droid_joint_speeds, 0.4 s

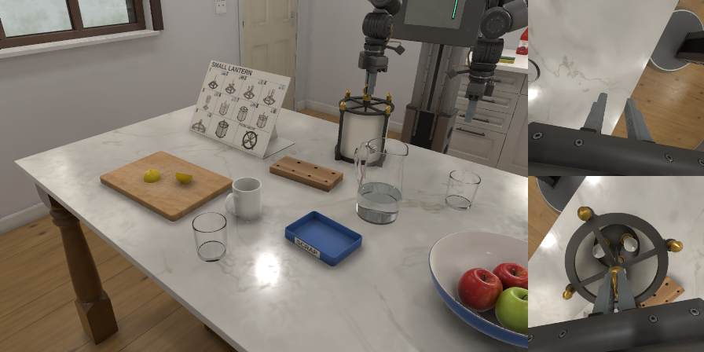R joints 111 -7 -131 79 -50 29 -147, 565 -19 237, -1 0 -100, 57 82 0, 7. L joints 102 40 -120 118 -66 -2 -97, 447 282 182, -1 0 -100, -99 -13 1, 28. Torso joints 932. Base. Camera 1782 544 622, -67 -57 -48, -65 76 0

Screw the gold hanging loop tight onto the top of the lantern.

[-0.18, 0.13, 0.40, -0.06, -0.44, -0.24, 1.76, 1.00, 0.00, 0.00, 0.00, 0.01, 0.00, 0.00, 0.01, 0.74, 0.000, 0.000, 0.000, 0.000]
